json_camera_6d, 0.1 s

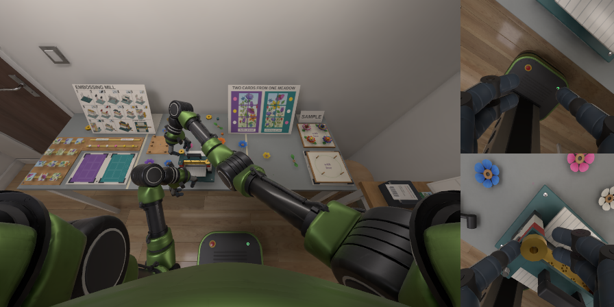R -250 -15 791, 0 53 85, 70 -60 38, 32, tips 0 -25 146, 12 24 147, -12 23 147. L -199 158 692, 0 54 84, 86 -44 28, 38, tips 0 28 146, 12 -27 147, -12 -27 147. Base. Head 0 57. Camera 800, 0 -54 -84
{"right": {"position": [-0.250, -0.015, 0.791], "rotation": [-0.713, -0.592, 0.374, 0.701, -0.603, 0.381], "gripper": 0.032, "thumb": [0.000, -0.025, 0.146], "index": [0.012, 0.024, 0.147], "middle": [-0.012, 0.023, 0.147]}, "left": {"position": [-0.199, 0.158, 0.692], "rotation": [-0.517, -0.720, 0.463, 0.856, -0.436, 0.278], "gripper": 0.038, "thumb": [0.000, 0.028, 0.146], "index": [0.012, -0.027, 0.147], "middle": [-0.012, -0.027, 0.147]}, "base": [0.000, 0.000, 0.000], "head": [0.000, 1.000]}

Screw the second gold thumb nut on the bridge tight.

{"right": {"position": [-0.248, -0.016, 0.792], "rotation": [-0.761, -0.547, 0.349, 0.649, -0.642, 0.408], "gripper": 0.031, "thumb": [0.000, -0.025, 0.146], "index": [0.012, 0.024, 0.147], "middle": [-0.012, 0.024, 0.147]}, "left": {"position": [-0.199, 0.158, 0.692], "rotation": [-0.517, -0.720, 0.463, 0.856, -0.436, 0.279], "gripper": 0.038, "thumb": [0.000, 0.028, 0.145], "index": [0.012, -0.027, 0.147], "middle": [-0.012, -0.027, 0.147]}, "base": [0.000, 0.000, 0.000], "head": [0.000, 1.000]}
